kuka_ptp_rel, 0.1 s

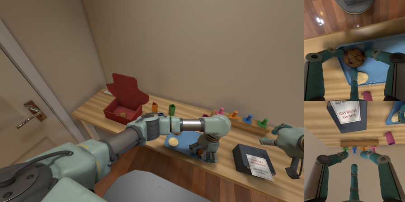R joints 58 60 -50 134 87 -116 44, 502 -301 222, 64 -5 -77, 46 83 32, 36, tips 0 -26 146, 22 13 147, -23 13 147. L joints 60 -4 -75 74 96 -119 41, 468 -100 12, 0 0 -100, -32 95 0, 60, tips 0 38 139, 33 -19 140, -33 -19 140. Torso joints 463. Base. Head 23 41. Camera 101 31 627, 69 30 -66, 39 -92 0

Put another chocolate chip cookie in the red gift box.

R: PTP_REL {A1 0.01, A2 0.03, A3 0.00, A4 0.07, A5 0.03, A6 -0.03, A7 0.06}
R: GRIP(36.3)
L: PTP_REL {A1 0.01, A2 0.02, A3 -0.03, A4 0.10, A5 0.03, A6 -0.01, A7 0.09}
L: GRIP(50.9)
